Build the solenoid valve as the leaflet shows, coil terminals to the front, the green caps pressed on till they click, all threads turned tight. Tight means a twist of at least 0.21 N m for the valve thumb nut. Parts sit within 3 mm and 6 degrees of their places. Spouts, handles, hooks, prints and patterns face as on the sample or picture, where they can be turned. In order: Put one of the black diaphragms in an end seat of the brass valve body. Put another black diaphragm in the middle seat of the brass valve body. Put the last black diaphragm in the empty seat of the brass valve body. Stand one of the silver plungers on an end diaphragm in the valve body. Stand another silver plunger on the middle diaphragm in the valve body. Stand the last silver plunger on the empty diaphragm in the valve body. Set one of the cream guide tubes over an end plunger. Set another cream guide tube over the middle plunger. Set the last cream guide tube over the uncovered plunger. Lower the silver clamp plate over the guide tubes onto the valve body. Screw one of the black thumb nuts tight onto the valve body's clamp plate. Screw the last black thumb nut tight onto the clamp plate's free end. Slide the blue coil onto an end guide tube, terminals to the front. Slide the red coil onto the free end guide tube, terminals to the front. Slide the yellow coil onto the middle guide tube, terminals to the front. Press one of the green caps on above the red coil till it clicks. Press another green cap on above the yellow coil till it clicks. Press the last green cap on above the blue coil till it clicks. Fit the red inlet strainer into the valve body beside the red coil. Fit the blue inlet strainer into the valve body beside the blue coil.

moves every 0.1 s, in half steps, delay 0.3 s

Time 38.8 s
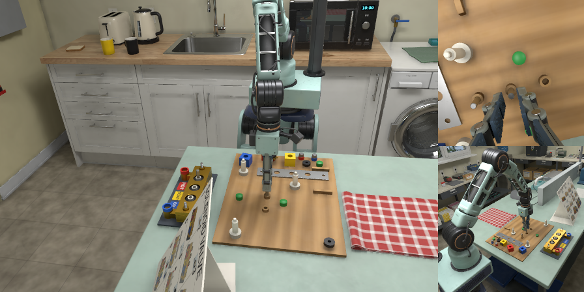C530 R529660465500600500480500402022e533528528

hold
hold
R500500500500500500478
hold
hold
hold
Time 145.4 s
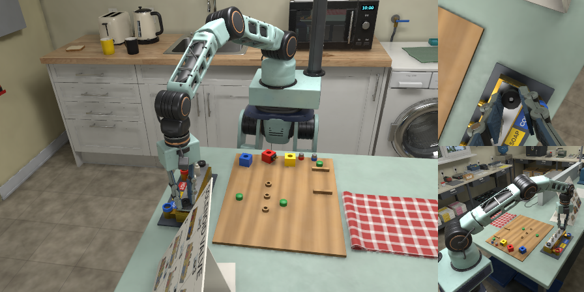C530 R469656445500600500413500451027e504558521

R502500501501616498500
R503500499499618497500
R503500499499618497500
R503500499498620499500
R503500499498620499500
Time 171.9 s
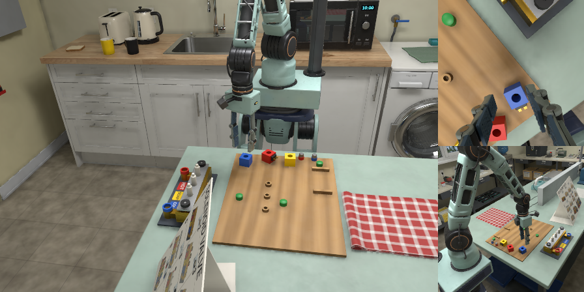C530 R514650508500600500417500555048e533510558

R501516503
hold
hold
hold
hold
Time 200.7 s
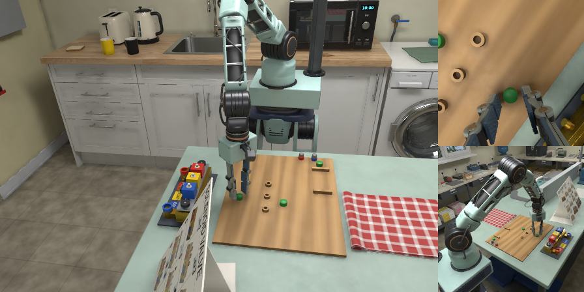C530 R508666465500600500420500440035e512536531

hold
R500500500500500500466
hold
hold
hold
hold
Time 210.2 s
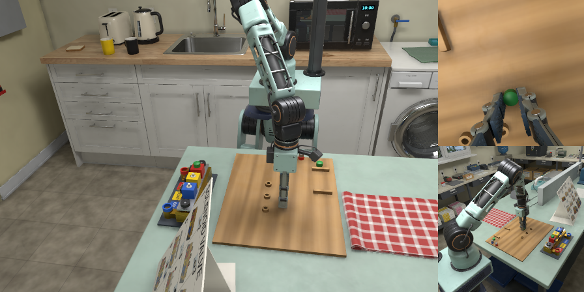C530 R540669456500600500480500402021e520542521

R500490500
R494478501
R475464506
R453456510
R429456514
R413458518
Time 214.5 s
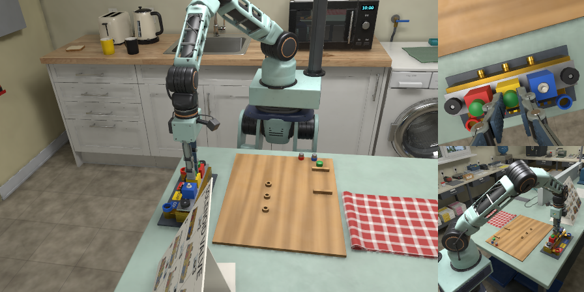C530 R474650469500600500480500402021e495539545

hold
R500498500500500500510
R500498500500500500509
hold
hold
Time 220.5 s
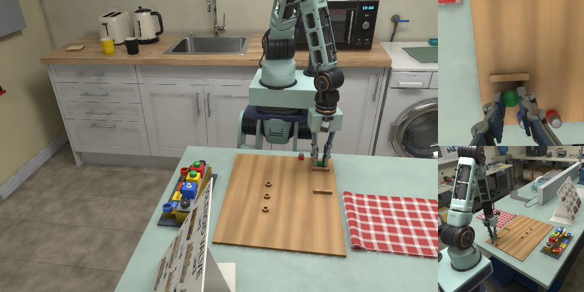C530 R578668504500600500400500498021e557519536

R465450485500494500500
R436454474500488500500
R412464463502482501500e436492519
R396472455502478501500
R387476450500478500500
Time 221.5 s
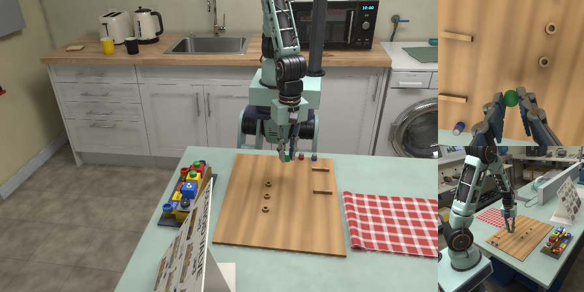C530 R544652489501600500403501475021e535515546

R387478450501478503500
R389478451499478502500
R389478451499476502500
R388476453499476502500
R389478451499478502500
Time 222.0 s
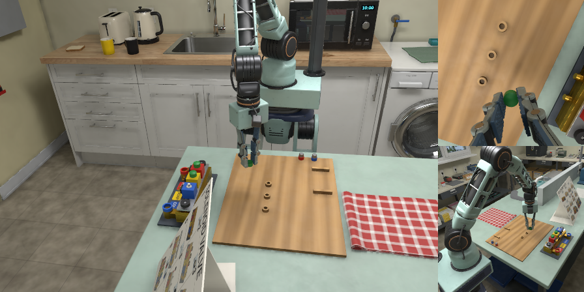C530 R513646475501600501411501455021e520521545

R394480451499478502500
R401484454499480502500
R418496462499484502500
R437510472499488502500
R463520484499492502500
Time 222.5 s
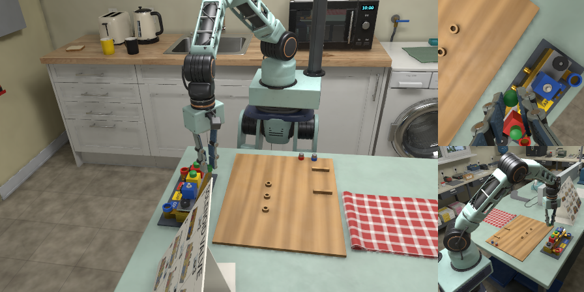C530 R484640462501600501422501437021e506532540

R485520493e488518497
R497512498
R500504500499500502500
R500500500
hold
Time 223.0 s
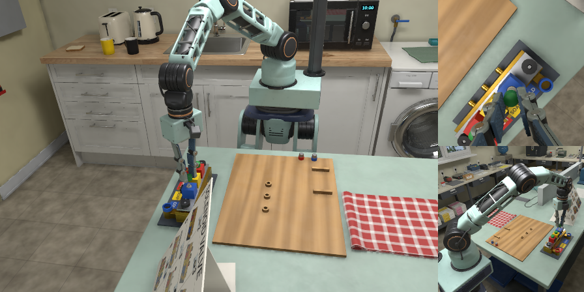C530 R472643457500600501428501431021e499543535

hold
R499506497
R499514497
R499518497
R500518500
R500516500
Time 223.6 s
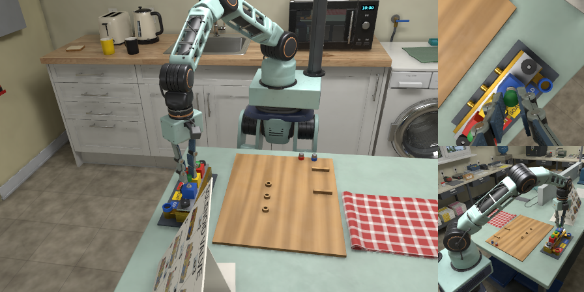C530 R472644457500600500428500431021e499544535

R500516500
R500518500
R500520500
R500528500
R500532500
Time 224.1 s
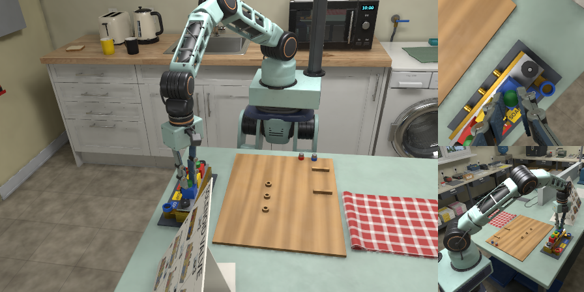C530 R472649456500600500428500431021e498546534

hold
hold
hold
hold
R500520500
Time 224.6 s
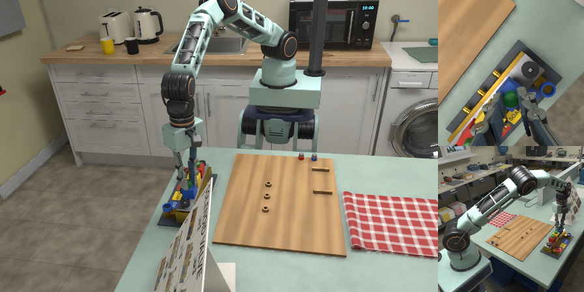C530 R472650457499600500427499431021e498546534

R500512500
R500504500
R500498500
R500496500
hold
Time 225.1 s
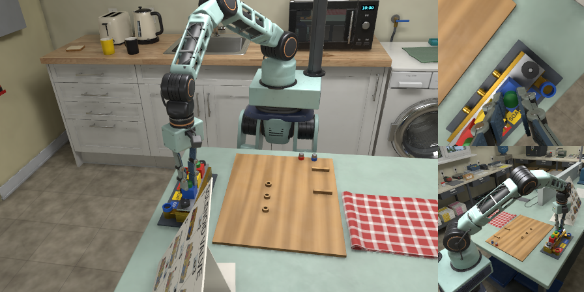C530 R472650456499600500428500431020e498546534

hold
R500496500500500500510
hold
hold
hold
R500496500
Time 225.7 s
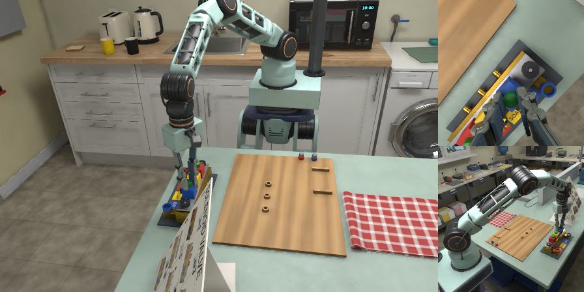C530 R472649457500600500428500431022e498546534

R500486500
R505474503
R512464508500498500500
R529466518500494500500
R552480533500490500500
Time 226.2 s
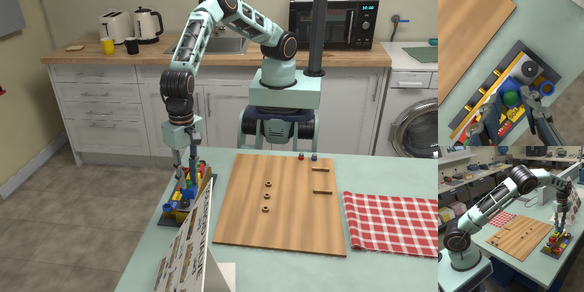C530 R472648456500600500428500431031e499545534

R574494547500486500500
R589506557501484498500
R601512564501482498500
R603514565501480498500e533452538
R605516566503480499500e535458534
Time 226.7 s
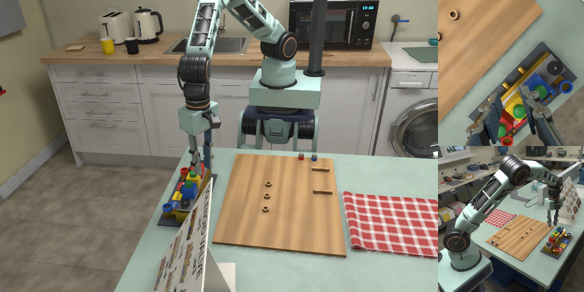C530 R485641465499600499434499425031e504534541

R604516568503480499500e538460529
R605516566501480498500e542462527
R607514566501480498500e543466525
R605514566501480498500
R605514566503480499500
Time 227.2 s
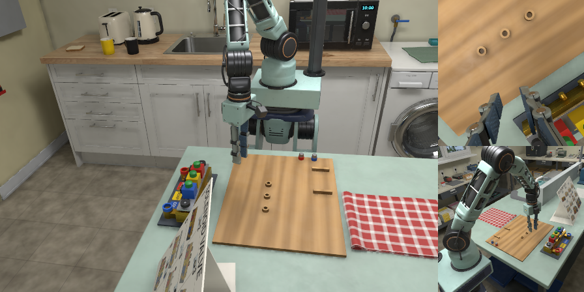C530 R513645483499600500449499414031e514520551

R603514565503480499500
R604516564501480498500
R602516563501482498500
R596518561501482498500
R585526552501484498500
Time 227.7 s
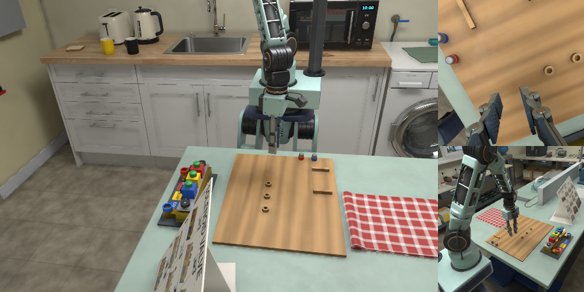C530 R541649501499600500466499406031e527512557

R562536537501488498500
R538538522
R520532510501496498500
R507520504
R500508500
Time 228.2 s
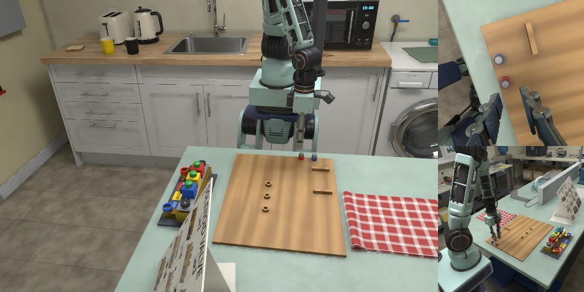C530 R563656515499600500480500402031e538510555

hold
R500500500
hold
R500504500
R503512499
R504520498
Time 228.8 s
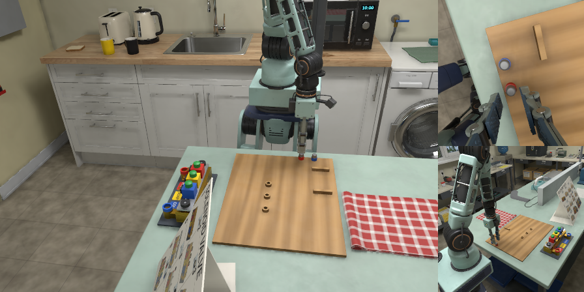C530 R565659515500600500481500402031e539512550

R504524498
R501524498
R500518500
R500510500
R500504500
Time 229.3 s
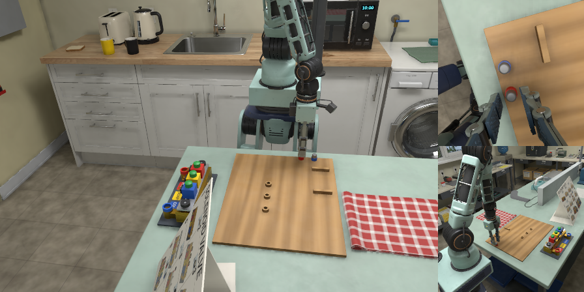C530 R565664515500600500481500402031e540514545

hold
hold
R500500500500500500470
hold
hold
hold
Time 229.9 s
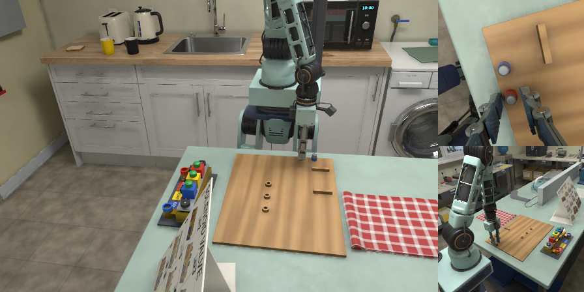C530 R565666515500600500481500402031e541515543

hold
hold
hold
hold
R500488500
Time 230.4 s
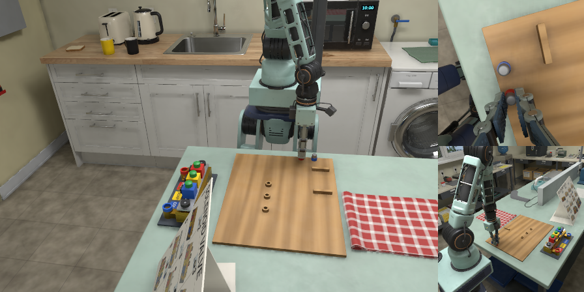C530 R565666515500600500481500402015e541515543

R496476500
R478460498
R453450492
R420456485
R394468480
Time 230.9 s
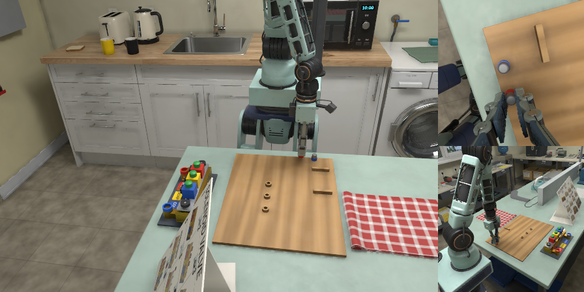C530 R564662515500600500481500402015e540514545

R380476476
R376478476e444506533
R371480475
R369480476
R371480475
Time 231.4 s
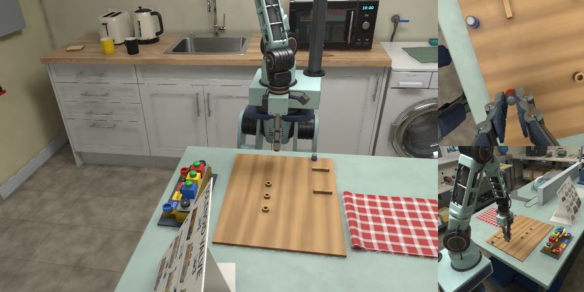C530 R539652510501600500481500402015e529510560

R374480474
R374480474
R374480474
R374480474
R378482475
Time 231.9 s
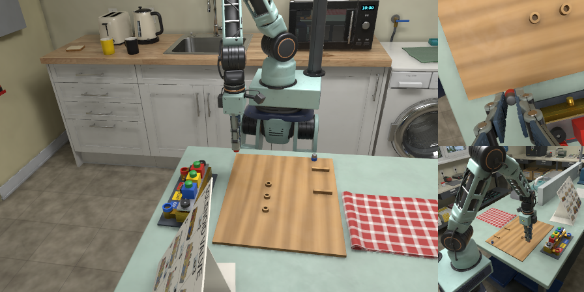C530 R505647503501600500481500402015e514515566

R386494478
R406514480
R433538486
R460554489
R483548494
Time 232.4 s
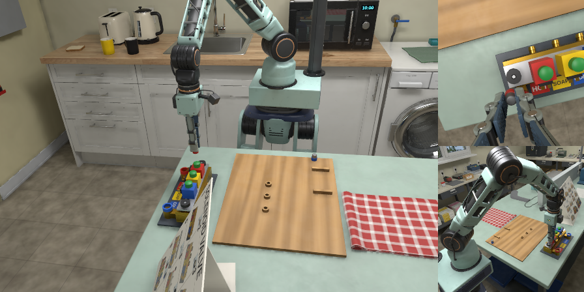C530 R472644496501600500481500402015e499524566

R495532497
R500516500
hold
hold
hold
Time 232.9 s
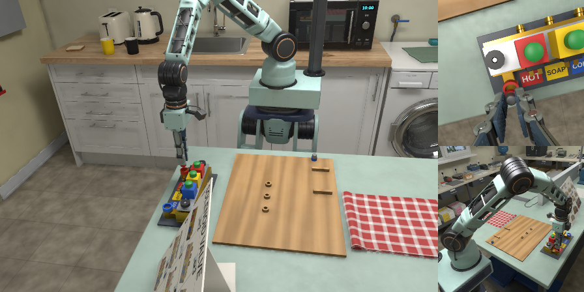C530 R464654495500600500480500402015e492533562

R501506498
R502512497
R502516497e490512496
R501516498
R500514500
R502516501
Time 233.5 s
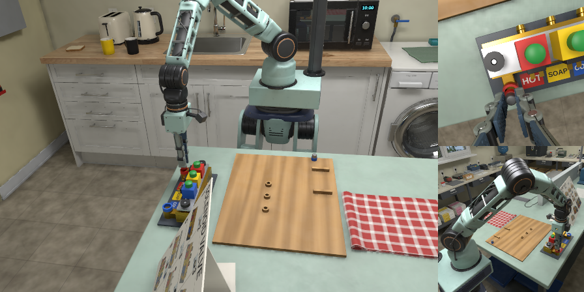C530 R465656494500600500481500402015e491533561

R500520500
R500522500
R500524500
R500526500
hold
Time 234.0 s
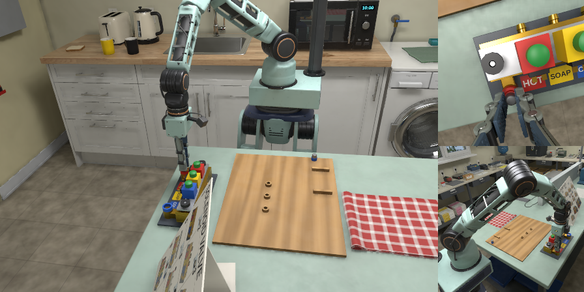C530 R465660494500600500481500402015e489535560

R500528500
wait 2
R500520500
R500514500
R500508500
R500502500
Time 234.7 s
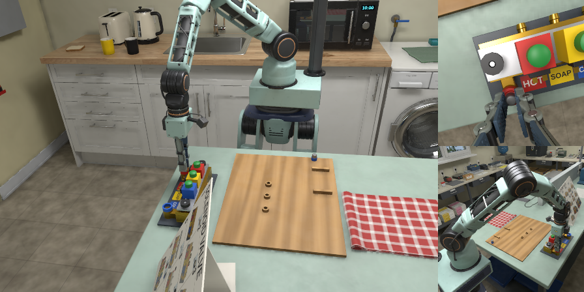C530 R465660494499600500481499402015e489536560

R500500500
hold
hold
R500500500501500498510
hold
R500500500500500500500
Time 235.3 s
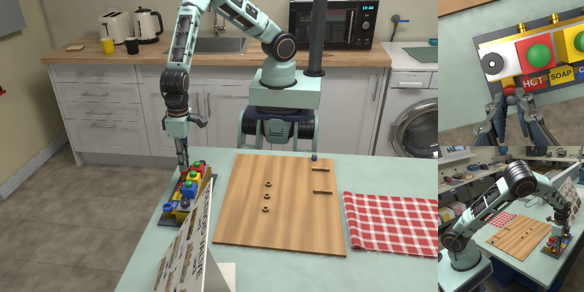C530 R465660494500600500481500402015e489536560

hold
R500494500
R500484500
R503466499
R511446502
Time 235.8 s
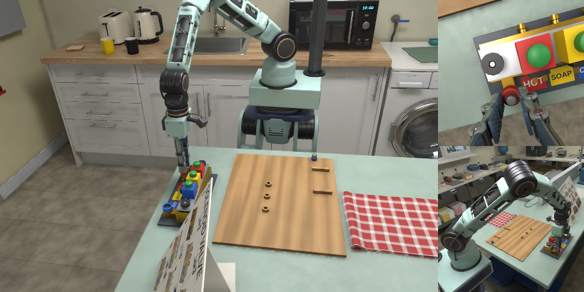C530 R465660494500600500481500402025e489536560

R526438504500500500503
R548446509
R578466512
R604488516
R619504518
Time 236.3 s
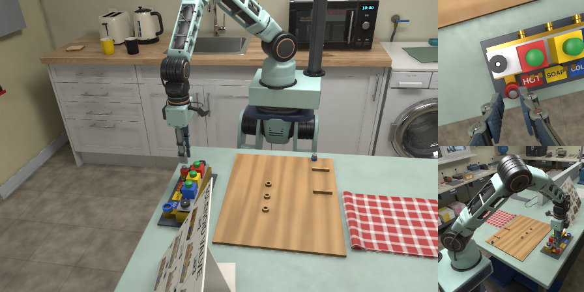C530 R467649495500600500481500402027e494529563

R622510521
R626512521e549472498
R623512519
R622512521
R626512521
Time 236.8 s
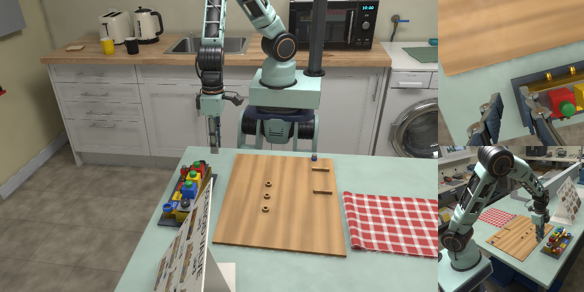C530 R495646499499600500481500402028e509518565

R626512521
R625512520
R624512517
R624512517
R623512519
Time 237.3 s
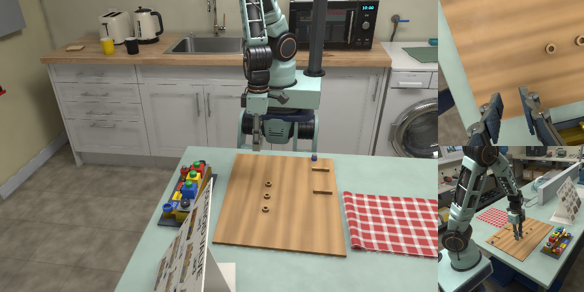C530 R529649505499600500481500402028e523512562

R623514519
R606518515
R587528513
R558532509
R528528504
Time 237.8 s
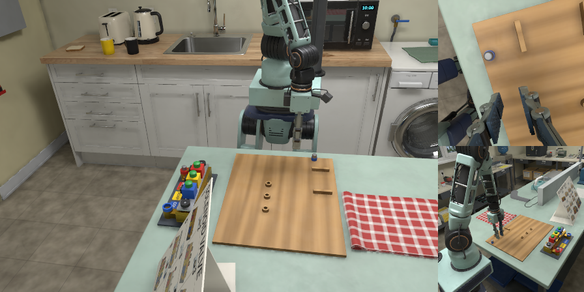C530 R559652510499600500481500402028e537510555

R511518502
R503508499
hold
hold
hold
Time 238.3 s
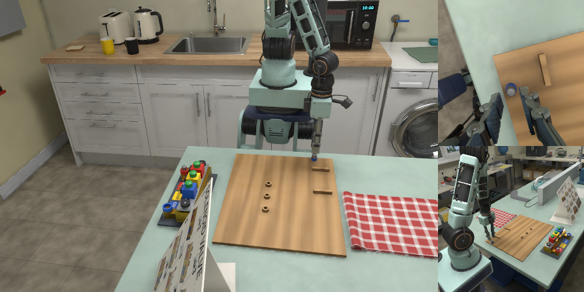C530 R576659513499600501481500402028e544514545

R500508500
R499516502
R499522502
R500526500
R500522500498500499500
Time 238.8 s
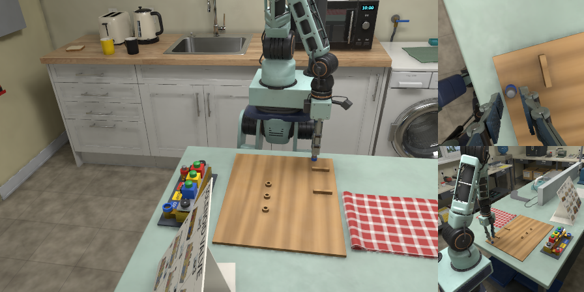C530 R576660513500600500481500402028e544514544

R500516500
hold
R500502500
hold
R500500500500500500472
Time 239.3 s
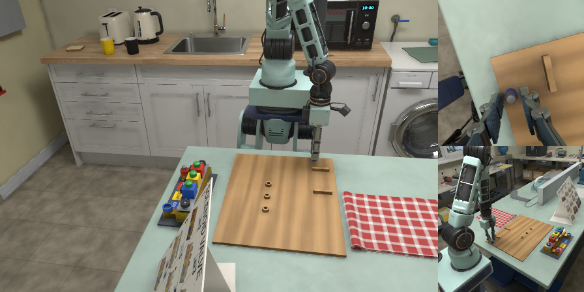C530 R576666513500600500481500402028e545517540

hold
hold
hold
hold
hold
hold
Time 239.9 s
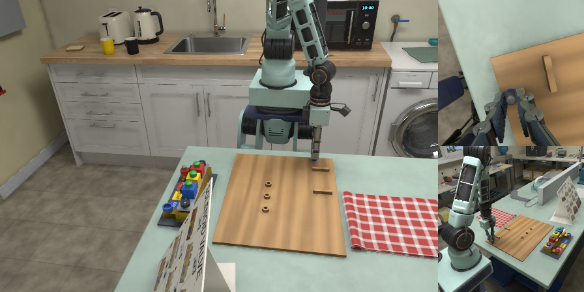C530 R576666513500600500481500402016e546517539

hold
R498488499
R493476493
R474468481
R451464464
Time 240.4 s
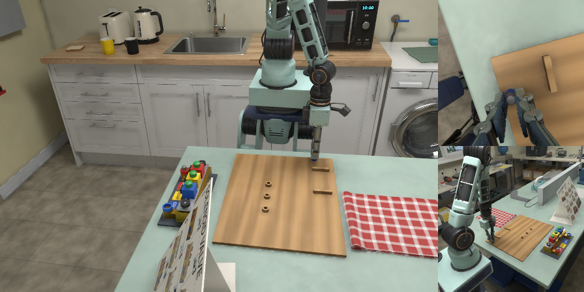C530 R576666513500600500481500402015e546517539

R428466445
R409470430e434508510
R401474425e435514506
R396474425e441518503
R397474427e447520502
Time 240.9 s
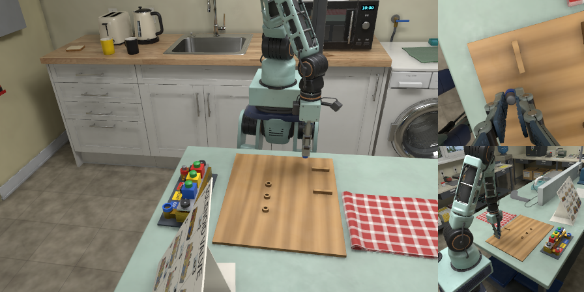C530 R564656503501600500481500402015e537514546

R392474427
R392474431
R393474434
R387474435
R388474438
